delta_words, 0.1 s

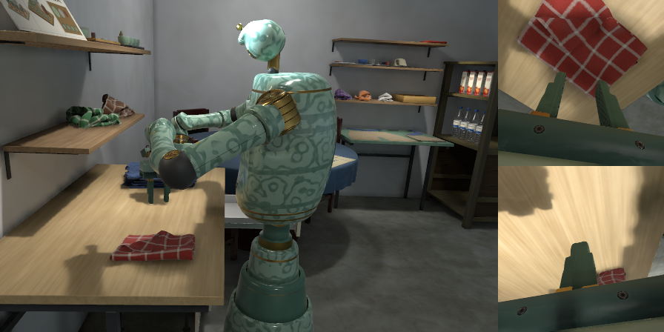R -275 452 1530, -1 94 -35, 100 2 2, 0. L -264 423 1125, -3 100 -5, 85 5 52, 39. Base. Camera 1397, 1 26 97, 100 -5 0

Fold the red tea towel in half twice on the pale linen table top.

R right 0 L left 2 up 4 near 22 tipaway 1 cw 8 tipright 1 B500500500
